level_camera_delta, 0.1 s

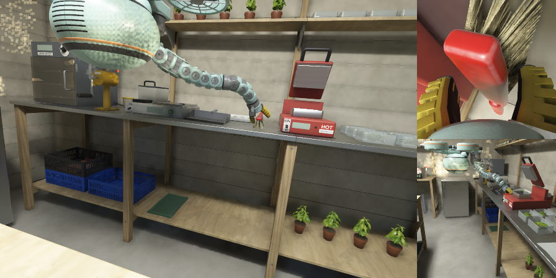R 301 94 1166, 56 71 43, -83 47 31, 63. Camera 1008, 2 20 98, 100 -8 0

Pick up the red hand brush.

R503509502500499499499
